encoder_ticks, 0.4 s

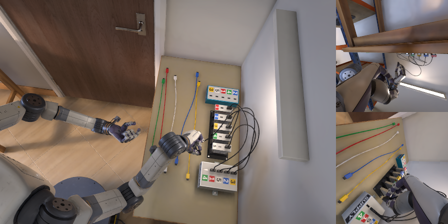R joints 27 17 18 110 1 -102 -59, 533 -478 973, 1 -65 -76, 90 33 -27, 3, tips 15 34 124, 24 51 125, 5 52 126, -10 43 56, -22 42 51. L joints 50 3 -107 54 47 61 -130, 510 -185 888, 43 -48 76, 34 87 36, 10, tips 15 -29 124, 15 -64 126, 6 -44 74, -10 -41 67, -21 -39 59. Torso joints 703. Base. Camera 207 -480 2000, 37 17 -91, 50 -86 4
2358,2242,2256,3295,2059,893,1378,3,15,34,124,24,51,125,5,52,126,-10,43,56,-22,42,51,2620,2084,827,2660,2584,2744,572,10,15,-29,124,15,-64,126,6,-44,74,-10,-41,67,-21,-39,59,703,0,0,2048

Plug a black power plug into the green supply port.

2371,2246,2257,3284,2055,878,1383,0,18,61,113,20,38,119,5,37,118,-11,43,56,-21,41,52,2618,2085,827,2660,2583,2745,572,10,15,-29,124,15,-64,125,6,-44,74,-10,-41,67,-21,-39,59,703,0,0,2048
